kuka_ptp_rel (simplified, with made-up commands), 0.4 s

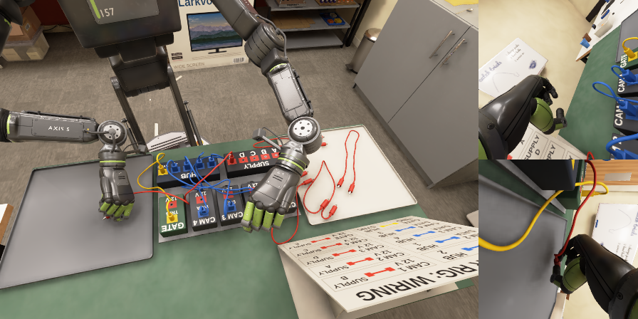R joints 54 40 -99 107 -5 -88 49, 476 -239 25, 28 -71 -64, 93 37 -1, 2, tips 18 33 107, 19 55 109, 7 43 66, -9 40 58, -21 39 53. L joints 63 18 -56 40 118 -43 -88, 705 74 147, 41 -35 -84, -29 82 -49, 13, tips 17 -27 107, 17 -67 108, 6 -43 75, -10 -40 66, -21 -39 60. Torso joints 431. Base. Camera 812 -50 625, -48 29 -82, 46 89 5

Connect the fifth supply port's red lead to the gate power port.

R: PTP_REL {A1 0.82, A2 0.59, A3 0.57, A4 1.62, A5 0.87, A6 -0.86, A7 -0.94}
R: GRIP(0.0)
R: SET_thumb({thumb_x 0.0, thumb_y -2.0, thumb_z 1.0})
R: SET_index({index_x -0.4, index_y 2.0, index_z 1.0})
R: SET_middle({middle_x 0.0, middle_y 1.0, middle_z -1.8})
R: SET_ring({ring_x -0.9, ring_y 0.1, ring_z -0.3})
L: PTP_REL {A1 0.00, A2 -0.07, A3 0.02, A4 -0.13, A5 0.02, A6 -0.02, A7 -0.09}
L: GRIP(13.2)
